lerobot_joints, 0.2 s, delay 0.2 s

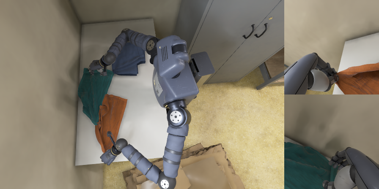R joints 41 54 -39 132 31 -98 69, 498 -253 989, 15 1 -99, 94 -31 14, 42, tips 15 18 125, 21 75 126, 4 75 126, -13 76 121, -27 78 109. L joints 59 64 -80 116 22 -73 92, 545 317 878, 18 3 -98, -88 -43 -18, 0, tips 23 -44 123, 23 -56 127, 6 -43 121, -12 -47 122, -28 -49 109. Torso joints 691. Base. Camera 281 344 2025, -6 -33 -94, -97 24 -2
{"right_j1.pos": 41.4, "right_j2.pos": 53.8, "right_j3.pos": -38.7, "right_j4.pos": 132.0, "right_j5.pos": 31.0, "right_j6.pos": -97.9, "right_j7.pos": 68.9, "right_grip.pos": 43, "right_thumb_x.pos": 14.9, "right_thumb_y.pos": 18.1, "right_thumb_z.pos": 124.7, "right_index_x.pos": 20.9, "right_index_y.pos": 74.9, "right_index_z.pos": 125.5, "right_middle_x.pos": 4.4, "right_middle_y.pos": 74.7, "right_middle_z.pos": 125.6, "right_ring_x.pos": -12.8, "right_ring_y.pos": 75.5, "right_ring_z.pos": 121.3, "right_little_x.pos": -27.3, "right_little_y.pos": 77.9, "right_little_z.pos": 109.0, "left_j1.pos": 59.1, "left_j2.pos": 63.5, "left_j3.pos": -79.7, "left_j4.pos": 116.3, "left_j5.pos": 21.8, "left_j6.pos": -73.2, "left_j7.pos": 91.8, "left_grip.pos": 0, "left_thumb_x.pos": 23.1, "left_thumb_y.pos": -43.7, "left_thumb_z.pos": 122.9, "left_index_x.pos": 22.5, "left_index_y.pos": -56.3, "left_index_z.pos": 127.3, "left_middle_x.pos": 5.6, "left_middle_y.pos": -43.0, "left_middle_z.pos": 121.2, "left_ring_x.pos": -12.1, "left_ring_y.pos": -47.4, "left_ring_z.pos": 121.8, "left_little_x.pos": -28.0, "left_little_y.pos": -49.2, "left_little_z.pos": 109.1, "t1.pos": 690.6, "forward.pos": 0.0, "left.pos": 0.0, "turn_left.pos": 0.0}

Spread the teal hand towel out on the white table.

{"right_j1.pos": 41.2, "right_j2.pos": 54.0, "right_j3.pos": -38.6, "right_j4.pos": 132.0, "right_j5.pos": 31.1, "right_j6.pos": -97.6, "right_j7.pos": 68.9, "right_grip.pos": 44, "right_thumb_x.pos": 14.4, "right_thumb_y.pos": 18.3, "right_thumb_z.pos": 124.8, "right_index_x.pos": 20.9, "right_index_y.pos": 74.9, "right_index_z.pos": 125.5, "right_middle_x.pos": 4.3, "right_middle_y.pos": 74.8, "right_middle_z.pos": 125.6, "right_ring_x.pos": -12.8, "right_ring_y.pos": 75.6, "right_ring_z.pos": 121.3, "right_little_x.pos": -27.3, "right_little_y.pos": 77.8, "right_little_z.pos": 109.7, "left_j1.pos": 59.2, "left_j2.pos": 63.2, "left_j3.pos": -79.7, "left_j4.pos": 116.3, "left_j5.pos": 21.9, "left_j6.pos": -73.7, "left_j7.pos": 91.8, "left_grip.pos": 0, "left_thumb_x.pos": 22.2, "left_thumb_y.pos": -80.2, "left_thumb_z.pos": 99.6, "left_index_x.pos": 18.2, "left_index_y.pos": -24.5, "left_index_z.pos": 111.7, "left_middle_x.pos": 4.7, "left_middle_y.pos": -39.0, "left_middle_z.pos": 118.6, "left_ring_x.pos": -12.1, "left_ring_y.pos": -47.3, "left_ring_z.pos": 121.8, "left_little_x.pos": -27.7, "left_little_y.pos": -49.9, "left_little_z.pos": 109.1, "t1.pos": 690.6, "forward.pos": 0.0, "left.pos": 0.0, "turn_left.pos": -0.1}
